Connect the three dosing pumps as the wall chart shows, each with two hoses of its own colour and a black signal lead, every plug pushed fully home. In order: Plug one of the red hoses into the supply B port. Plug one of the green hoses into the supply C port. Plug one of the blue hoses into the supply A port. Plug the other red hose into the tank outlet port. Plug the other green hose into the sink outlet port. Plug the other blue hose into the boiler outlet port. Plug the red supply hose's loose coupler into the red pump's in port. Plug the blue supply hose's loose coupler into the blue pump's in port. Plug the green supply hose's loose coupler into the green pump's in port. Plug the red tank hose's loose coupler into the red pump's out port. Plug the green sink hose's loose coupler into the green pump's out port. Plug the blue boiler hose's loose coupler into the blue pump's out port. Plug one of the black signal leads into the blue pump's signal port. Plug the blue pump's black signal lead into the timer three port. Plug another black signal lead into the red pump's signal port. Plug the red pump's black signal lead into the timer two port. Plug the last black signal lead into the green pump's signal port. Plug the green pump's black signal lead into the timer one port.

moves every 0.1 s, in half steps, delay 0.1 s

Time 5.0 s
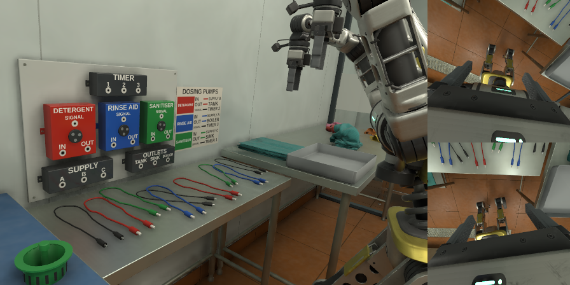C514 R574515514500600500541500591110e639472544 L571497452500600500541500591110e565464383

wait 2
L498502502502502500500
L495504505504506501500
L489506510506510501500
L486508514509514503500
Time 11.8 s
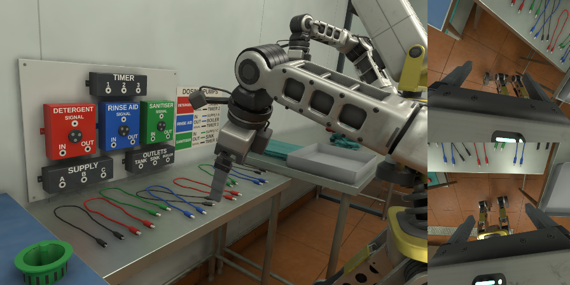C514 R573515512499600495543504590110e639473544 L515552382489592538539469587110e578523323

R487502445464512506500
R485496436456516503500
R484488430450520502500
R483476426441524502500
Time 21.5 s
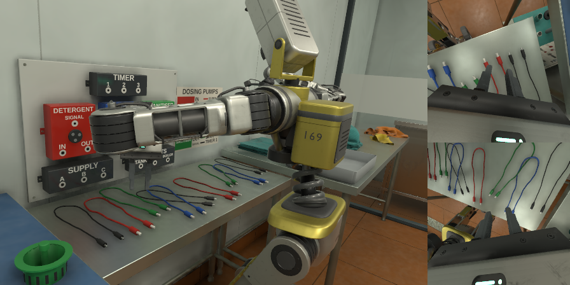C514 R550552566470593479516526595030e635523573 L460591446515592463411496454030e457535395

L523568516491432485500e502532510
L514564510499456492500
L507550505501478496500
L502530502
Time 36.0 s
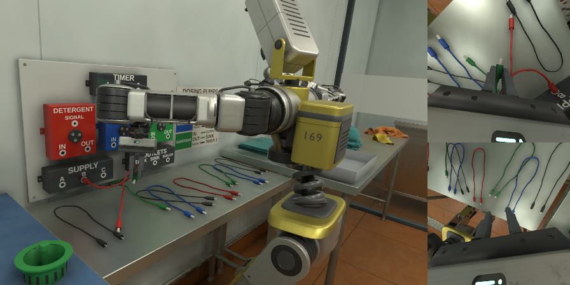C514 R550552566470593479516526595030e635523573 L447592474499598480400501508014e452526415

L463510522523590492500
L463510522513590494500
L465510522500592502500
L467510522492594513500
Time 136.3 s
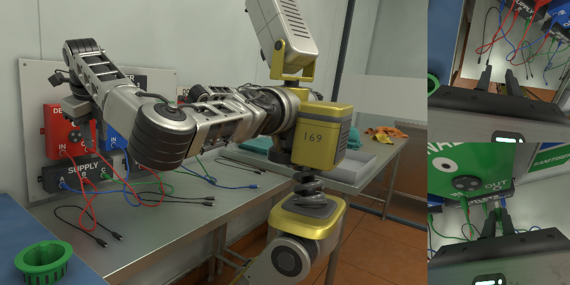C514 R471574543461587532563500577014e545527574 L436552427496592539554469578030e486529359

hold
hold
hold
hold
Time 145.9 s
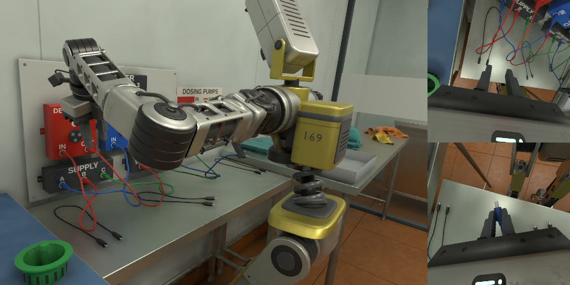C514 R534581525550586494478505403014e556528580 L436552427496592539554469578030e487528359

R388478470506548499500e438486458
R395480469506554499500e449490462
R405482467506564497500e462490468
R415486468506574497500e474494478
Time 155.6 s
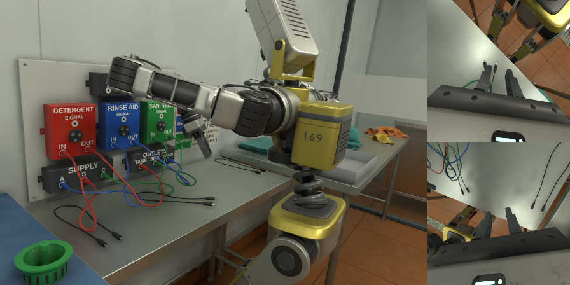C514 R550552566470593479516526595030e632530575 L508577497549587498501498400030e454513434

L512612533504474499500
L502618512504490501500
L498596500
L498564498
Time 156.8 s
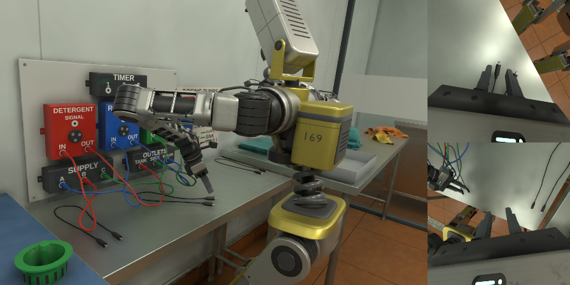C514 R550552566470593479516526595030e632530575 L509611502549587508517500401030e454528440

L495536497
L498522500
L500510502500500500469
hold
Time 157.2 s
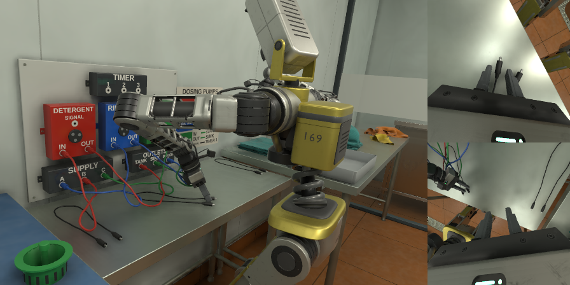C514 R550552566470593479516526595030e632530575 L508617502549587508517500401025e454533441

hold
hold
L500496498
L505480495
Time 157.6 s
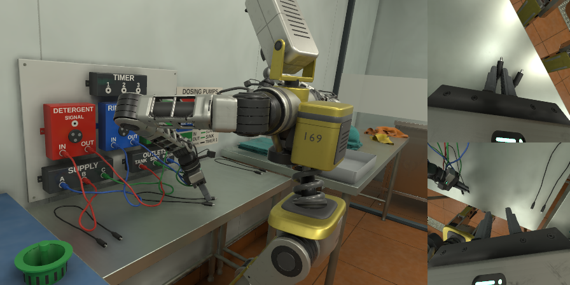C514 R550552566470593479516526595030e632530575 L509617502549587508517500401011e454533441

L514460489
L525430480
L530404475
L527384479
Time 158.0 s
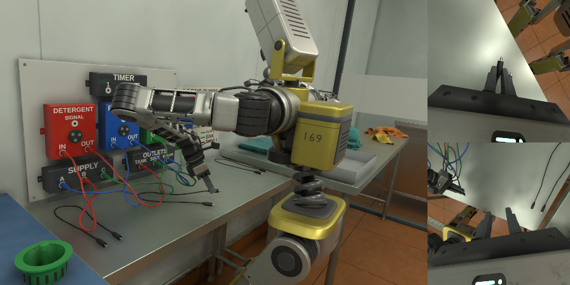C514 R550552566470593479516526595030e632530575 L513603498549587509517500401011e453523437

L518372487
L507364493
L497364496500504498500
L481374493500518498500
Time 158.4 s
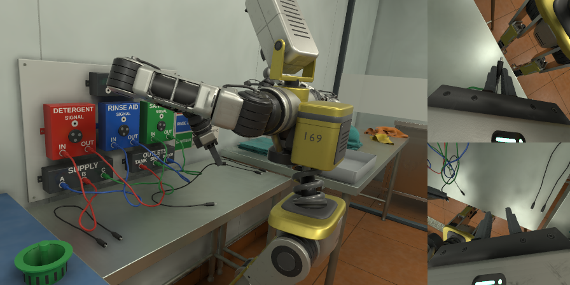C514 R550552566470593479516526595030e632530575 L515578496549587509517500401011e454512432

L459388487500534498500
L436416480498552498500
L421444479498566500500
L421466479500576500500
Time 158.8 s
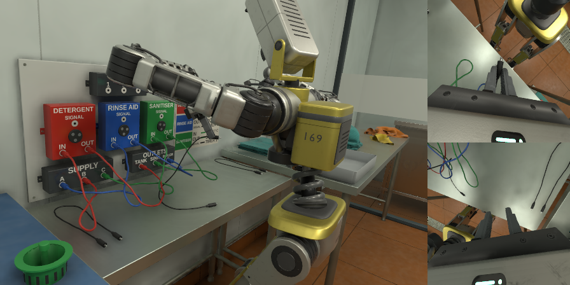C514 R550552566470593479516526595030e632530575 L505557492549587494487500401011e455505427

L426474480500584500500e505498540
L433480485500590502500e508494549
L441486490503592506500e516472546
L446490491514594510500e526438524
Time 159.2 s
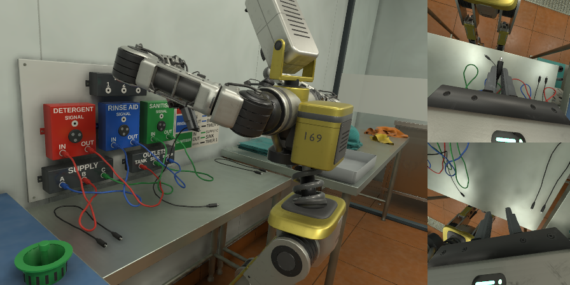C514 R549552566470593479516526595030e632530575 L488551488532588465426500433011e457503437

L448488493525596514500e523438494
L450488494535596512500e506470463
L451490496542596507500e490502439
L451492500542594499500e484520428
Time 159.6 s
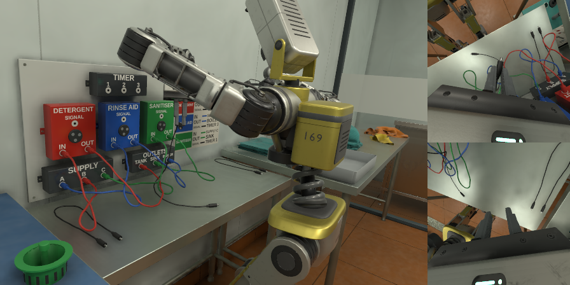C514 R550552566470593479516526595030e632530575 L479549487504596472400501490011e459495434

L452494504536594494500
L449496511523594492500
L448500517509594494500
L445506523499592504500
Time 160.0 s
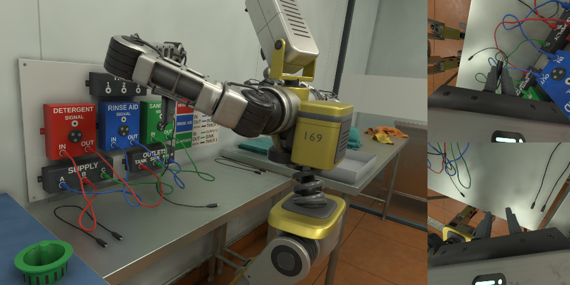C514 R550552566470593479516526595030e632530575 L466547489497600496423500564011e455503421

L446508527490590514500e499504529
L446508529486590527500e503494530
L444508532488592537500e504492522
L444508532494592539500
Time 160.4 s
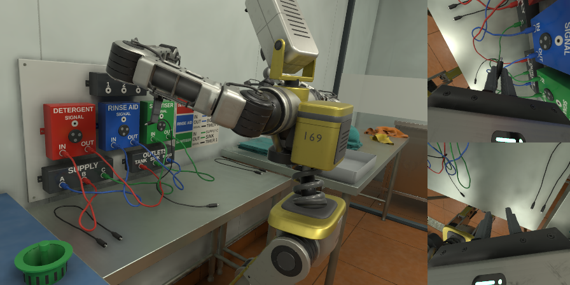C514 R550552566470593479516526595030e632530575 L454549495477597496481499598011e455503427

L444508532501590540500
L446508529506588534500
L450506529506582525500
L461506523507564515500
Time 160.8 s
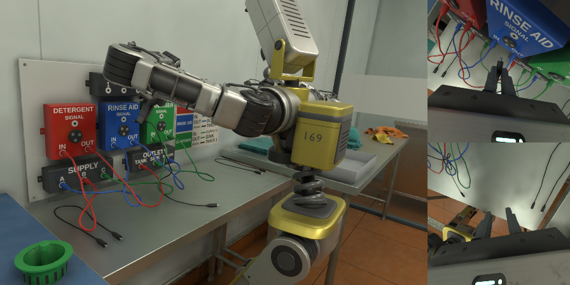C514 R550552566470593479516526595030e632530575 L443551502458588521545500589011e454507419

L476504514503544508500
L487502508500524502500
L494500503500510500500
L498500500
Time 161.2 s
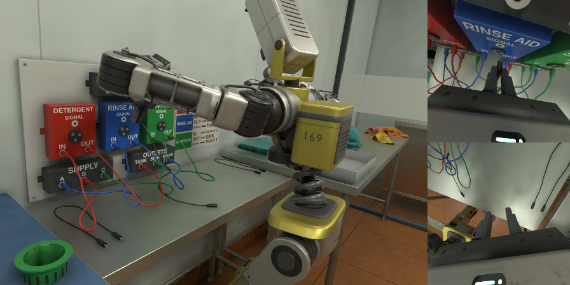C514 R550552566470593479516526595030e632530575 L439552504461587531563500578011e454509416

hold
hold
L486502502500502500500
L472504505500506500500
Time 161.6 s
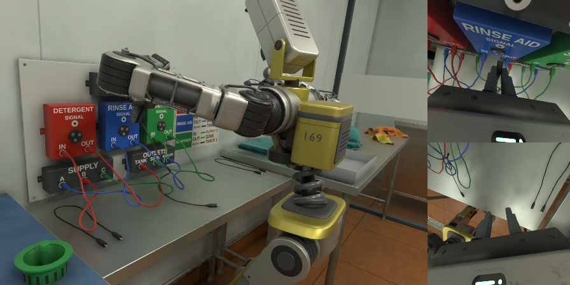C514 R550552566470593479516526595030e632530575 L439552504461587531563500577011e454509415

L473504507
L480500512
L484498515
L486500513
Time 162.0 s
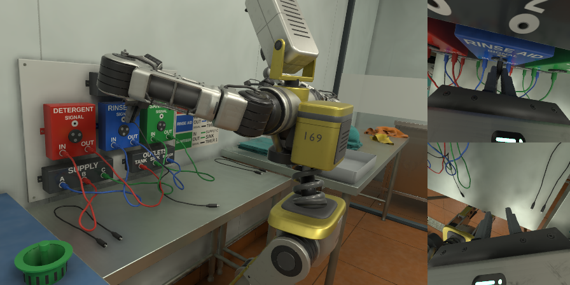C514 R550552566470593479516526595030e632530575 L433552506462587532565500576011e453510417

L484500515
L481498517
L481498517
L484498515
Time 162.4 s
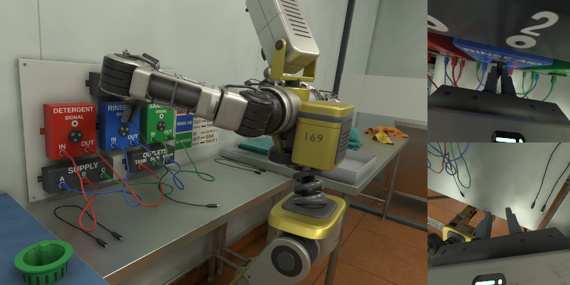C514 R550552565470593479516526595030e632530575 L431552508463588531565501576011e453510419

L491500508
L498500502
L500500502
L500500502
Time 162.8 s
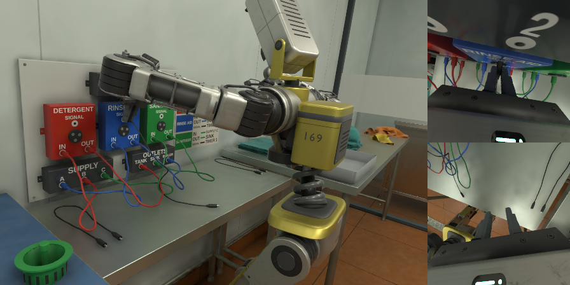C514 R550552566470593479516526595030e632530575 L431552508462587532565501576011e453511419

hold
hold
L500500502502500500519
hold
hold
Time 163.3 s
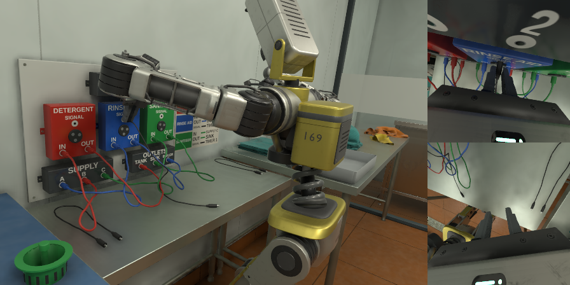C514 R550552566470593479516526595030e632530575 L431552508462587532565500576030e453511418

hold
L505490495
L516472487
L534456476500486500500
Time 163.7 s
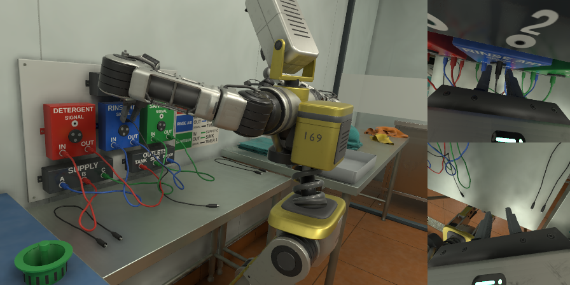C514 R550552566470593479516526595030e632530575 L432552508462587532565500576030e453510418

L556450468498464498500
L564466471494442491500
L563494477493424481500
L560516482493414471500
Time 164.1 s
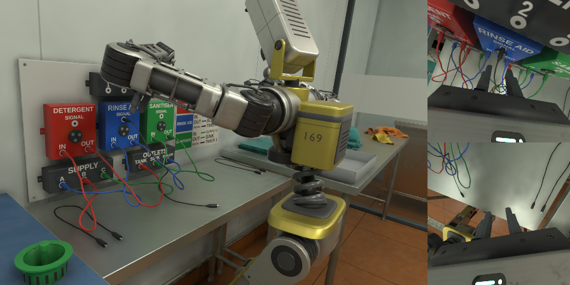C514 R550552566470593479516526595030e632530575 L442543502458588521545499589030e455504419

L557524486496412462500
L557528488501412459500
L557528488508412462500
L557528488511412468500e495514493
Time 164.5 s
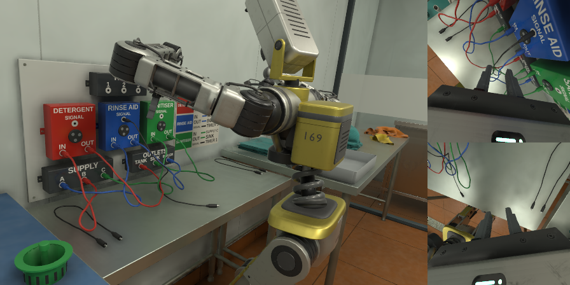C514 R550552566470593479516526595030e632530575 L455547498477597497481499598030e455503430

L555526491512412478500e495510483
L555526489508412488500e498504488
L555526489500412498500e502494502
L555526489488412504500
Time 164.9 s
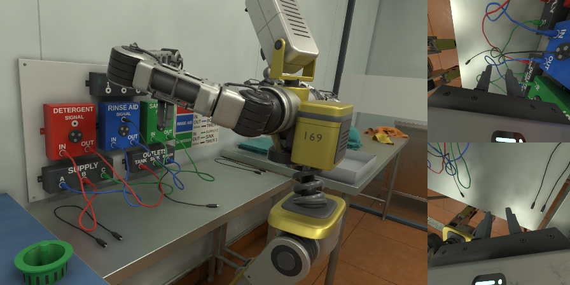C514 R550552566470593479516526595030e632530575 L468554496497600496419500559030e455505428

R500500500 L555528491477412508500
L555528489466412506500
L555526489462412500500
L555526489461412494500
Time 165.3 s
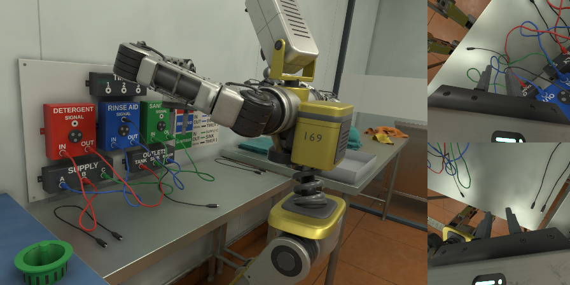C514 R550552566470593479516526595030e632530575 L481559493502597476400501497030e457504440

L555526489464412490500e505510530
L557526488474412488500
L557526488484412490500
L555526489493412493500
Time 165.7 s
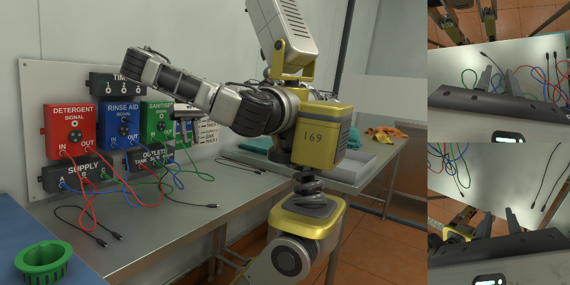C514 R550552566470593479516526595030e632530575 L491564491526589463418500443030e457505443

L555526491499412496500
L555530491500412498500
L553538491500414500500
L545558492500424500500e496504450
